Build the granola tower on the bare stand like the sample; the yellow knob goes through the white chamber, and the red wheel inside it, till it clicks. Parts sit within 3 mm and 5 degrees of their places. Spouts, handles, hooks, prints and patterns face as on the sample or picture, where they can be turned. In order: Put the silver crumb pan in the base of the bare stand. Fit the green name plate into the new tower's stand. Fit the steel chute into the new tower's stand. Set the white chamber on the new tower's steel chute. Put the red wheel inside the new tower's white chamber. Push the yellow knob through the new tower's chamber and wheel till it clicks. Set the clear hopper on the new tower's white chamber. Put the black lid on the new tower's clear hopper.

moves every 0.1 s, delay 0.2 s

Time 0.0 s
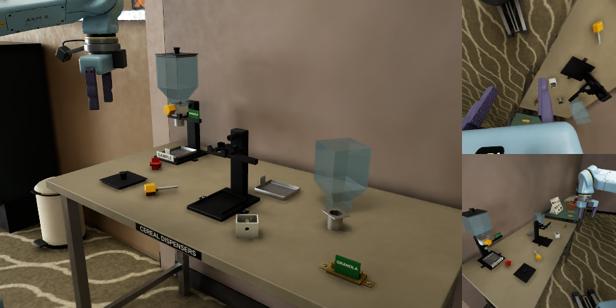C517 R434534463501600500504500600072e371506417

hold
R500497500
R500491500e500491500
R500483500e500482500
R500476500e500478500
R500474500e501479501
R500477500e501479501
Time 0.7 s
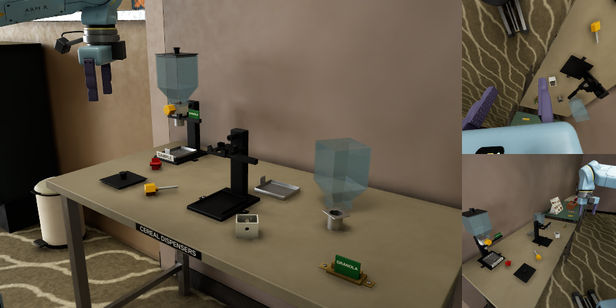C517 R434529462501600500504500600072e371503418

R500480500e500479500
R500482500e499479499
R500487500e498480499
Re499490499
hold
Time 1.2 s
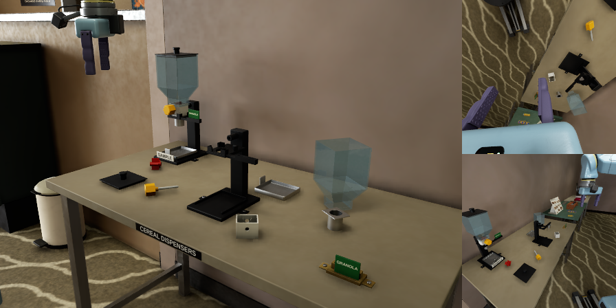C517 R434517462501600500504500600072e371491418

hold
hold
hold
B500500501
B502500506
B504500513
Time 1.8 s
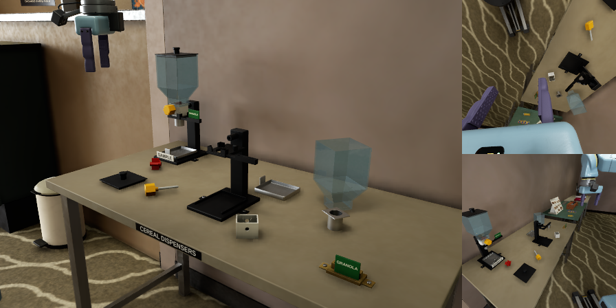C517 R434517463501600500504500600072e371489417

B507500521
B509500529
B511500536
B514499543
B517498550
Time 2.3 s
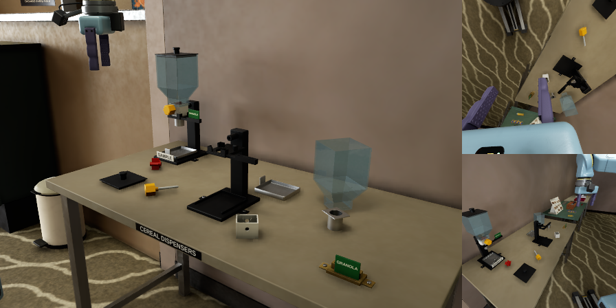C517 R433517471501600500497500600072e372489420

B519498556
B521497561
B523495566
B525493571
B527492575
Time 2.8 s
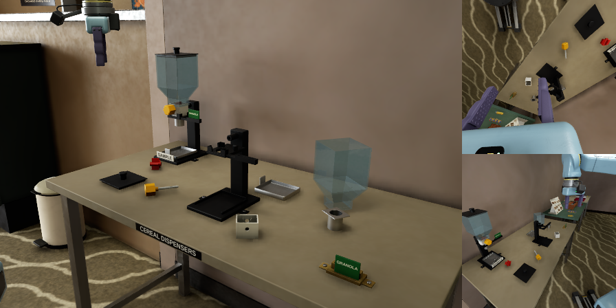C517 R425516491501600500476500597072e376489429

B528490577
B528487580
B528485582
B528484583
B527482583
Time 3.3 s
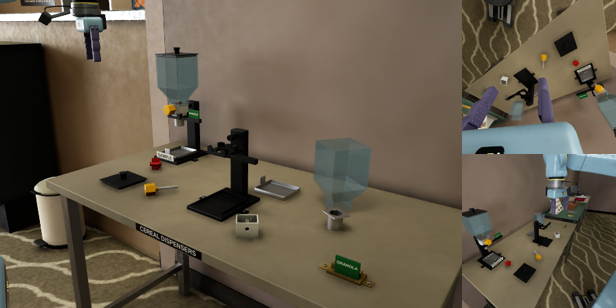C517 R408516514500600500446500584072e382489441

B525480583
B523479581
B521478578
B519478576
B517479573
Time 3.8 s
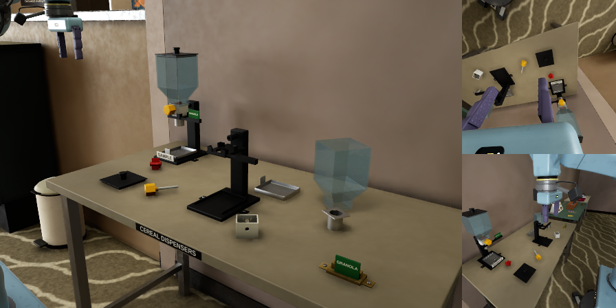C517 R386517525500600500423500564072e384489448

B514479570
B512480564
B510482558
B507484553
B506486547
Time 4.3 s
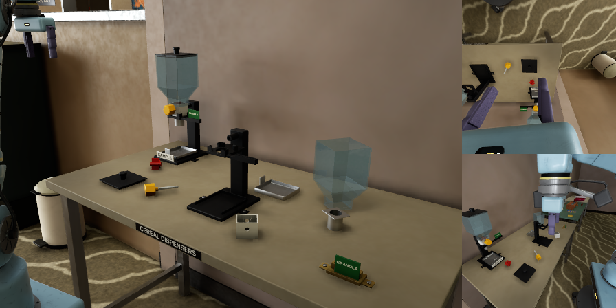C517 R368516525500600501410500544072e384489449

B505488540
B503490532
B502492526
B502494518
B501497510
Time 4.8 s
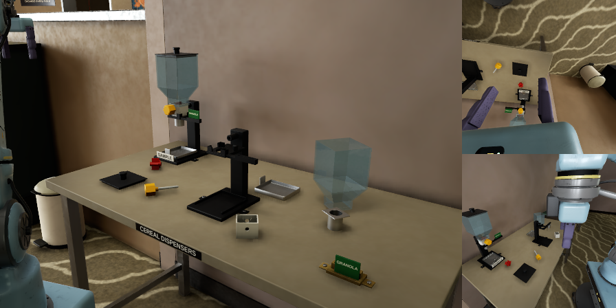C517 R355516521500600501404500529072e383489449

hold
hold
hold
hold
hold
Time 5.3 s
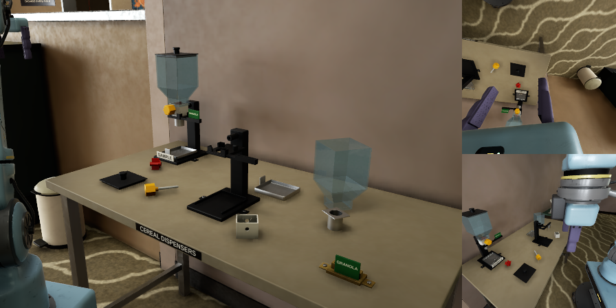C517 R353517520500600501404500527072e383489448

R503493501
R509488501499499499500
R520491503498496498500
R530498504497494497466
R540507505495491495500
R547513506494489494500
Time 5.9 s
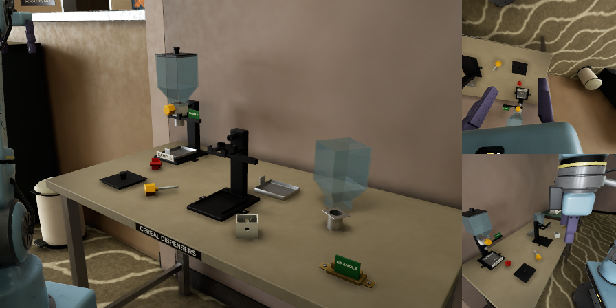C517 R358513521502600499403502524072e383489450

R550519507493488494500
R550521506492487493500
R550523506492487493500
R550524506492488494500
R550525506491488495500
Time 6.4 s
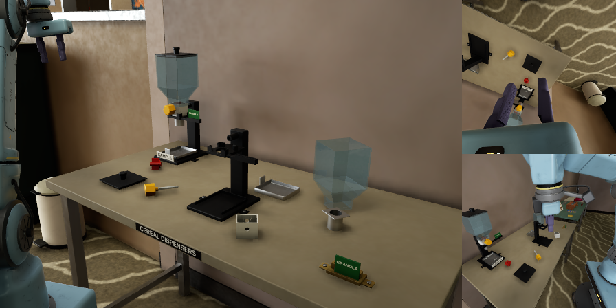C517 R383520524513598489401514503038e390490452

R549525507491488495500
R549526507491489495500
R549525506492489495500
R548526506492490496500
R548525506492490496500
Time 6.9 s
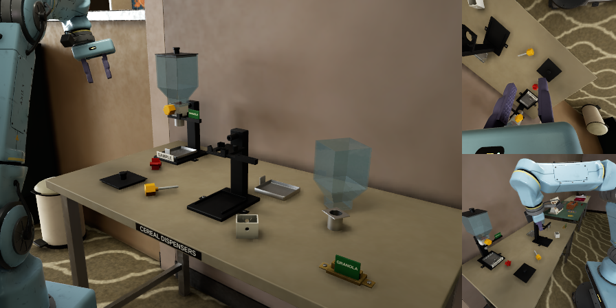C517 R410534527527594477405521478038e396493458

R549526507491491497500
R548526507491491497500
R549526507492491497500
R547525507492492497500
R547525507492493497500
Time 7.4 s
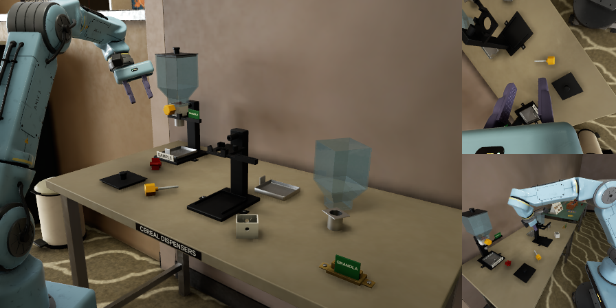C517 R437548531537587468412522457038e404499467

R548527507492493498500
R549526506492493498500
R548526507492493498500
R547527507493493498500
R547527506493494498500
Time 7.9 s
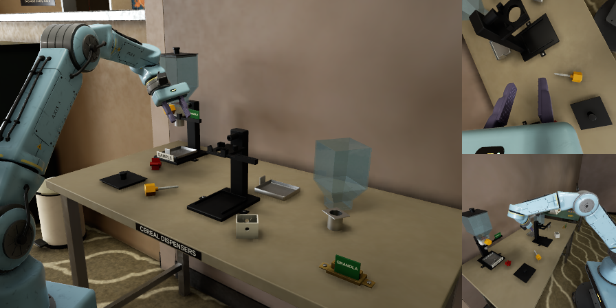C517 R463562534546580460420517442038e415510478

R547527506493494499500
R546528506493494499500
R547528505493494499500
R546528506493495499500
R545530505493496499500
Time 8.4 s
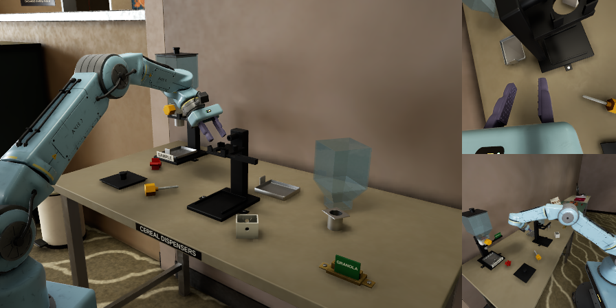C517 R489577537552572455428509431038e427527488

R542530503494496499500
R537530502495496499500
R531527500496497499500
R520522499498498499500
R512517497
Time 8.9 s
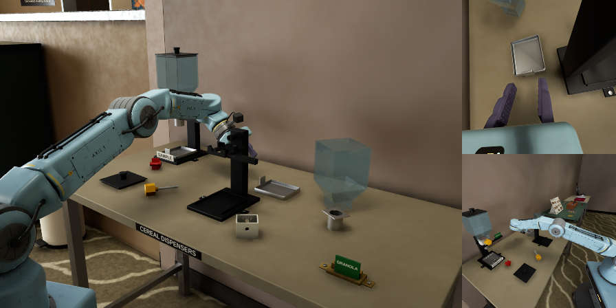C517 R512593539557566451434501425038e441553495

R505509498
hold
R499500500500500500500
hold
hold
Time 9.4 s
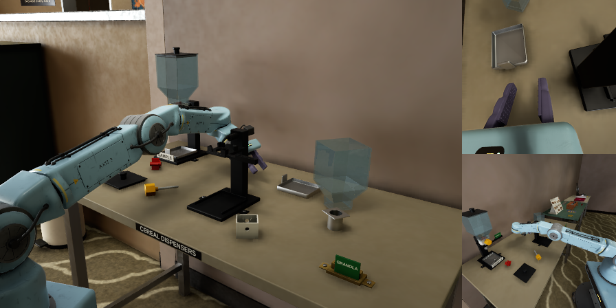C517 R519601538558564450435500424038e445561496

hold
hold
R497490503502502499500
R493480505505504498500
R489473505508506496500
R488469505511508494487
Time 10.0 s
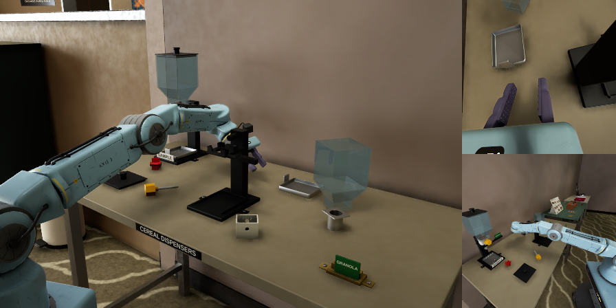C517 R518598539558565451434503425038e444561496

R486466503513509494500
R486466501514510494500
R486466499514511494500e493467490
R486470498514512494500
R488471495514512494500
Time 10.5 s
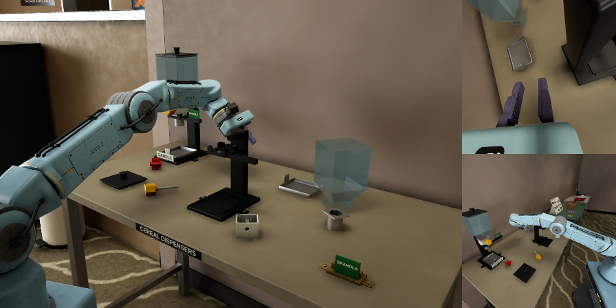C517 R511581541558569457424526440025e439547494

R489472495514512494500
R490474495514512495500
R490475495514512495500
R490476494514512495500
R491478494514512495500
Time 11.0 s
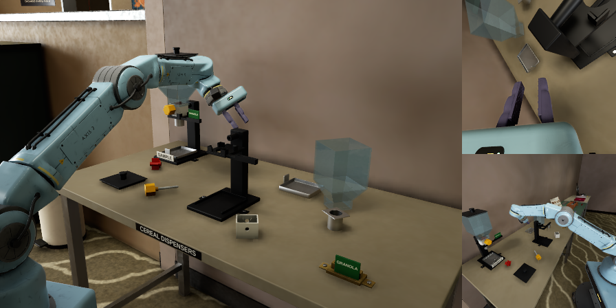C517 R504566538556574463418547468025e435531488

R493479494514512496500
R494480494514512496500
R495481494513513496500
R495482494513513497500
R496484495514513497500
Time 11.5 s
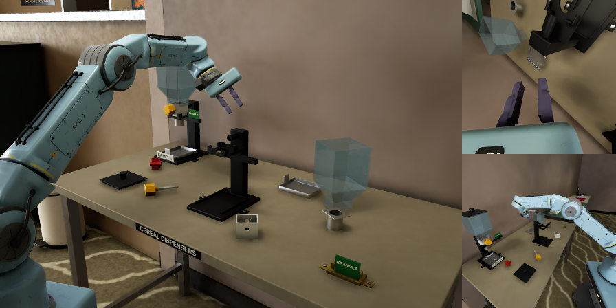C517 R500554535555578470419558502025e431519481

R497484494514513497500
R498486495513514497500
R499487495513514498500
R500488495513513498500
R501489495514514498500
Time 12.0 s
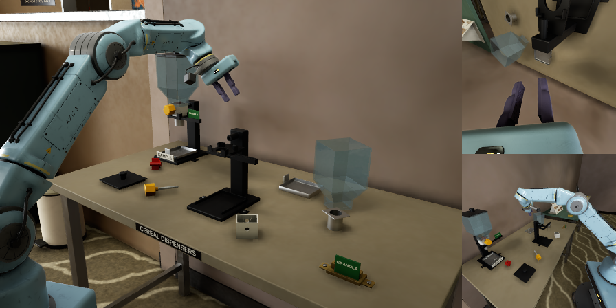C517 R498545532553581477427558537025e429513475

R502491496513514498500
R503491496513514499500
R503492496513514499500
R504493497513514499500
R505494497513514499500
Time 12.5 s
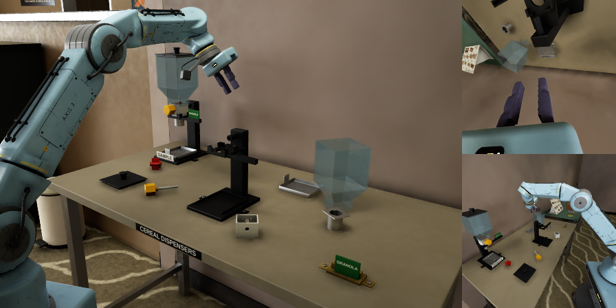C517 R499540530551585484443547568025e429509471

R506495497513514500500
R506496498513514500500
R506497499512515500500
R507498498512515501500
R508499498512514501500
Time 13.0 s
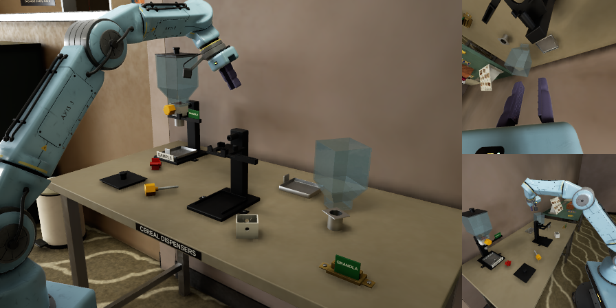C517 R502537528549587492465528590025e430506467

R508499498512514501500
R508500499512515501500
R509501499512515502500
R509502499512515502500e509501494
R509502500512515502500
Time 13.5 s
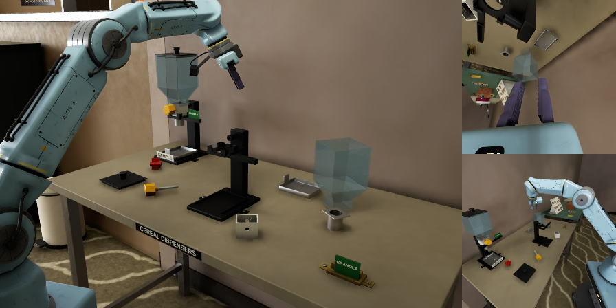C517 R506537527546589499492505600025e433506466

R509503499512515502500
R510504500512515503500
R510504500511515503500
R510506501511515503500
R510506501511515504500
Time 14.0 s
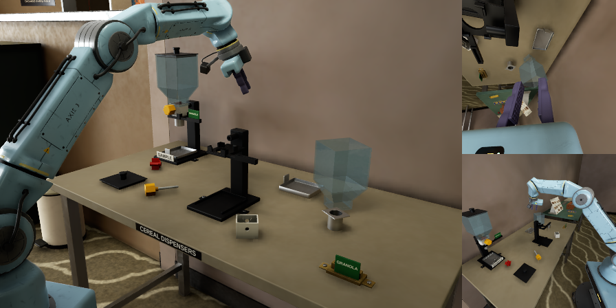C517 R512539527542590507524481595025e438507463

R511506500511515504500
R510507501511515504500
R510508501511515504500
R512510501511515505500
R511510501510515505500
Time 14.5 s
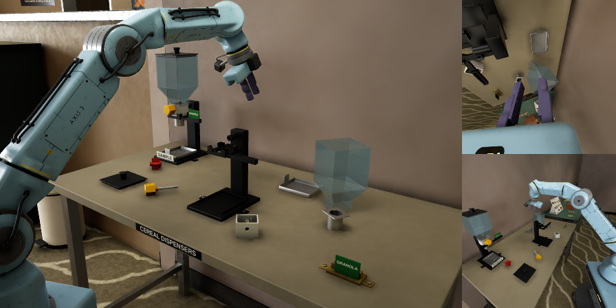C517 R517542528539591514549466581025e441509463

R510510501510515505500
R510510501510515505500
R511511501510515506500
R511512503510515506500
R511513502510515506500
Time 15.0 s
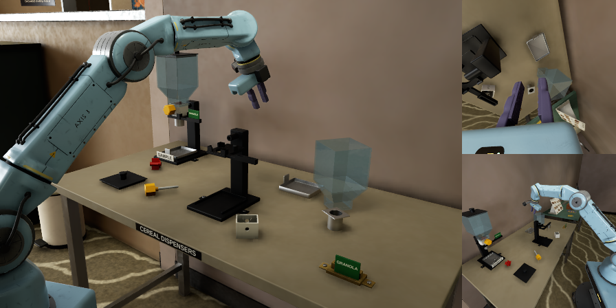C517 R523548528535591522575459552025e446513463

R511513502510515506500
R510514502510515507500
R510515503510515507500
R510515503509515507500
R510517503509515508500
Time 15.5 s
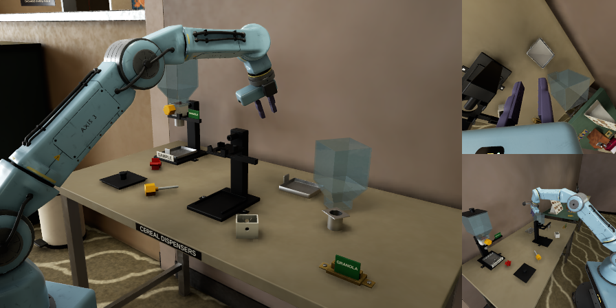C517 R528555529531590529589462524025e450516463

R510517504509515508500
R510518504509514508500
R510520505509514508500
R510521504508515509500
R509522505508515509500
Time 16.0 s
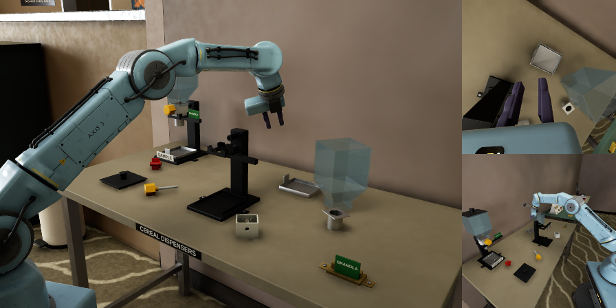C517 R534564532527589536596474491025e455521463

R509523505508515509500
R509524505508514509500
R509528507508514509500
R508529507508514510500
R508532508508515510500
